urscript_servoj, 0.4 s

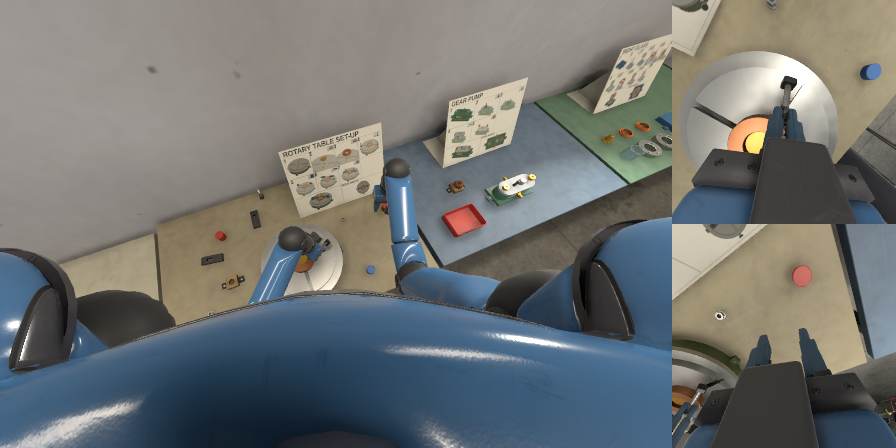R joints -2 12 93 0 -105 2, 509 -203 137, 0 0 -100, 0 -100 0, 42. L joints -26 -15 118 7 -87 -20, 358 52 122, 20 -23 -95, -73 -68 1, 8. Torso joints 845. Base. Camera 91 -3 898, 42 -2 -91, -5 -100 0
servoj([-0.0289, 0.2136, 1.6242, -0.0010, -1.8388, 0.0264]) # right
rq_move(141) # right
servoj([-0.4537, -0.2645, 2.0621, 0.1162, -1.5110, -0.3538]) # left
rq_move(233) # left
set_torso([0.845])
set_base([0.000, 0.000, 0.0000])

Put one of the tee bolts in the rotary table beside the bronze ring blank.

servoj([-0.4499, -0.2534, 2.1098, 0.1762, -1.5113, 0.2785]) # left
rq_move(255) # left
set_base([0.000, 0.000, 0.0001])
